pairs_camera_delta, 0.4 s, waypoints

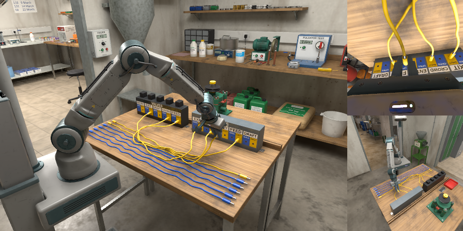R 211 92 1150, 37 63 68, -73 -26 63, 12. Base. Camera 664, -4 -91 -41

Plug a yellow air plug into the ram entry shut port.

position x=+16 y=+25 z=+60 rotation rx=+0.0 ry=-4.3 rz=-1.7 grip=-12 | base forward=+0 left=+0 turn_left=+0.0
